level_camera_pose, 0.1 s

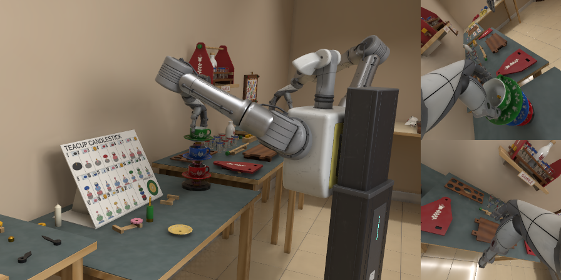R 365 239 2115, 0 100 0, -76 0 65, 104, tips 9 -10 133, 25 112 135, 7 113 135, -11 113 131. L -37 302 1859, 1 100 0, -41 1 -91, 69, tips 12 -8 134, 26 -93 136, 7 -93 135, -11 -47 60. Base. Camera 570, 1 19 98, 100 -5 0
R591560779500600500424500565104t500500500i500500500m500500500r500500500 L491575715501600500459501409069t500500500i500500500m500500500r500500500 B500500500

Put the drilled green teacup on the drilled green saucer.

L491576715501600500459501409070t500501500i500499500m500499500
